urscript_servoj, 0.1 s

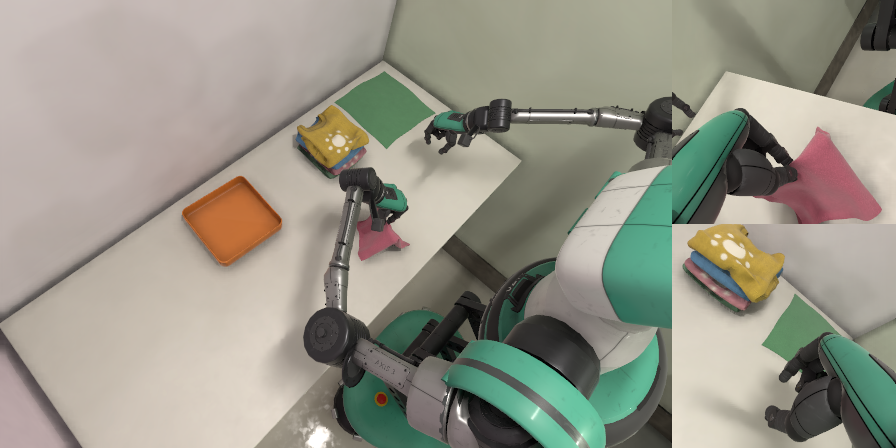R joints 84 86 -98 116 53 -44 47, 469 -353 129, 0 0 -100, 100 0 0, 17, tips 15 24 124, 15 70 126, 6 43 74, -10 41 66, -21 39 60. L joints 60 14 -66 81 86 -81 -64, 412 -74 106, 1 2 -100, 52 86 2, 0, tips 15 -41 125, 16 -55 127, 6 -45 63, -10 -43 56, -22 -42 51. Torso joints 278. Base. Camera 231 420 992, 26 -39 -88, -71 -69 10
servoj([1.4655, 1.4946, -1.7129, 2.0332, 0.9206, -0.7741, 0.8234]) # right
rq_move(209) # right
set_thumb([0.015, 0.024, 0.124]) # right
set_index([0.015, 0.070, 0.126]) # right
set_middle([0.006, 0.043, 0.074]) # right
set_ring([-0.010, 0.041, 0.066]) # right
set_little([-0.021, 0.039, 0.060]) # right
servoj([1.0443, 0.2487, -1.1437, 1.4182, 1.5034, -1.4139, -1.1244]) # left
rq_move(255) # left
set_thumb([0.015, -0.041, 0.125]) # left
set_index([0.016, -0.055, 0.127]) # left
set_middle([0.006, -0.045, 0.063]) # left
set_ring([-0.010, -0.043, 0.056]) # left
set_little([-0.022, -0.042, 0.051]) # left
set_torso([0.278])
set_base([0.000, 0.000, 0.0000])

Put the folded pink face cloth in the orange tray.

set_ring([-0.010, 0.040, 0.066]) # right
servoj([1.0642, 0.2535, -1.1267, 1.4332, 1.5183, -1.4405, -1.1067]) # left
set_thumb([0.019, -0.075, 0.108]) # left
set_index([0.023, -0.021, 0.109]) # left
set_ring([-0.011, -0.043, 0.056]) # left
set_little([-0.021, -0.041, 0.051]) # left
set_base([0.000, 0.000, 0.0001])
